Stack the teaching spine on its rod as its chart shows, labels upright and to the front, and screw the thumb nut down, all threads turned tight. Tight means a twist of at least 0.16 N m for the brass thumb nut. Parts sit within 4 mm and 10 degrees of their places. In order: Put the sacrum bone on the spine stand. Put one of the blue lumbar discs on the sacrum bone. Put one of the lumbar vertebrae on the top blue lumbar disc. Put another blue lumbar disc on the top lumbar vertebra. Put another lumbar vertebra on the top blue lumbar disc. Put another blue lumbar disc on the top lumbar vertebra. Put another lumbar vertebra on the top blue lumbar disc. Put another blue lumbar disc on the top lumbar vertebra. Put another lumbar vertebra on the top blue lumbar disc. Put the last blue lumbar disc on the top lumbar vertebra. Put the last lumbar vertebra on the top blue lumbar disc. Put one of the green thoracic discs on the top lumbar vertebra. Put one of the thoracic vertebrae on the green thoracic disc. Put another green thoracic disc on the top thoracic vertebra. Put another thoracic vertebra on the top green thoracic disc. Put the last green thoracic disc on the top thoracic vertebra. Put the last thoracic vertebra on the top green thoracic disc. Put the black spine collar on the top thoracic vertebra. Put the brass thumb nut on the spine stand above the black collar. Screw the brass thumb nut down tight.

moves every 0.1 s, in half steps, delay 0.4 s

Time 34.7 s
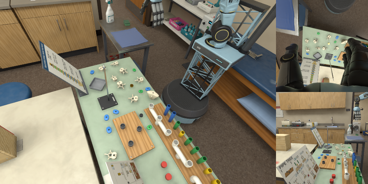C551 R530606504500600501559500419152t500408676i530590678m500590678r470590678e640507522

hold
B504500502
B514500509
B527500518
B539501526
B549501532
R500500496 B556502536
B561502539
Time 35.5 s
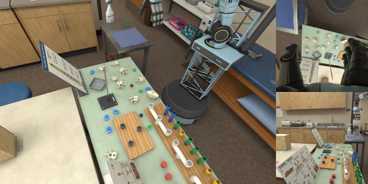C551 R525606494500600500562500422152t500408676i530590678m500590678r470590678e635507517

B562502539
B559502537
B553502534
B545501528
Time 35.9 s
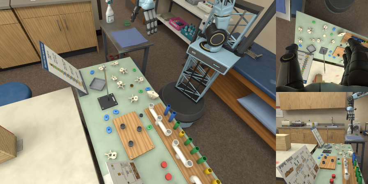C551 R510606460500600500570500429152t500408676i530590678m500590678r470590678e618507496

B534501520
B520500513
R502498506
hold
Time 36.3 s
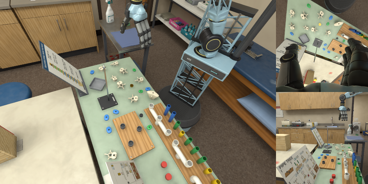C551 R500606429500600501577500436152t500408676i530590678m500590678r470590678e604507475

hold
hold
hold
hold
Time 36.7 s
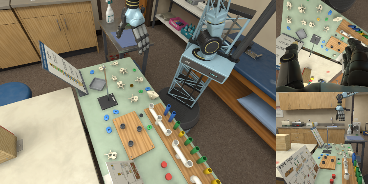C551 R499606425500600501578500437152t500408676i530590678m500590678r470590678e601507470

Ri500501500r500501500
Ri500508497r500508497
Ri500517491r500517491
Ri500528483r500528483
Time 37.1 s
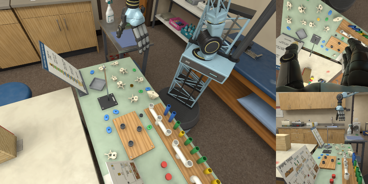C551 R499606425500600501578500437152t500408676i530590678m500590678r470590678e601507470

Ri500524485r500524485
Ri500518487r500518487
Ri500509492r500509492
hold
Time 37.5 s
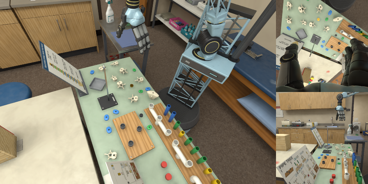C551 R499606425500600501578500437152t500407676i530611667m500590678r470611667e601507470

hold
R513510499500502500500t500503500m500498500
R527524497500506500500t500506500m500494500
R537544498500514500500t500509500m500491500
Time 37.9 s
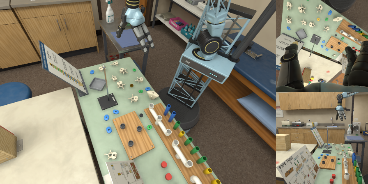C551 R499606425500600501578500437152t500407676i530623658m500590678r470623658e601507470

R541562498498522501500t500510500m500490500
R543578497498530501500t500510499m500490499
R548586498498538501500t500509499m500490499
R551596498498548501500t500507500m500489500
